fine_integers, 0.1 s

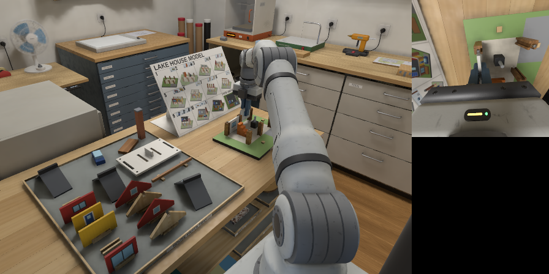R 614 -483 67, 0 1 -100, -99 -15 0, 5. Base. Camera -56 345 585, 63 -57 -52, -67 -74 1
61394,-48338,6659,-23724,20476,79,522,0,0,0

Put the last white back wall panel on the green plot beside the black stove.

61411,-48341,6130,-23725,20476,68,23,4,0,0
